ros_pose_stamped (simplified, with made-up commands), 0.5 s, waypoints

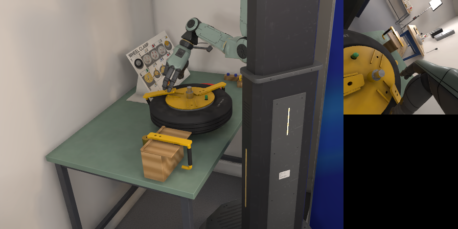R 370 233 937, 27 26 -93, -70 71 0, 114, tips 20 -12 148, 30 121 151, 8 121 150, -13 48 80. Base. Camera -1186 719 1647, 84 -25 -47, -33 -94 -8
pose: {position: {x: 0.3699, y: 0.2330, z: 0.9374}, orientation: {x: -0.373, y: 0.908, z: 0.072, w: 0.176}}
gripper: {position: 0.1140}
thumb: {thumb_x: 0.0198, thumb_y: -0.0125, thumb_z: 0.1476}
index: {index_x: 0.0299, index_y: 0.1206, index_z: 0.1506}
middle: {middle_x: 0.0077, middle_y: 0.1207, middle_z: 0.1499}
ring: {ring_x: -0.0134, ring_y: 0.0481, ring_z: 0.0795}
base: {forward: 0.0000, left: 0.0000, turn_left: 0.000}

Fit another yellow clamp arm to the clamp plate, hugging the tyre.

pose: {position: {x: 0.3724, y: 0.2358, z: 0.9362}, orientation: {x: -0.374, y: 0.909, z: 0.068, w: 0.169}}
gripper: {position: 0.1056}
thumb: {thumb_x: 0.0197, thumb_y: -0.0042, thumb_z: 0.1483}
index: {index_x: 0.0303, index_y: 0.1196, index_z: 0.1496}
middle: {middle_x: 0.0084, middle_y: 0.1214, middle_z: 0.1499}
ring: {ring_x: -0.0135, ring_y: 0.0488, ring_z: 0.0788}
base: {forward: 0.0001, left: 0.0000, turn_left: 0.000}
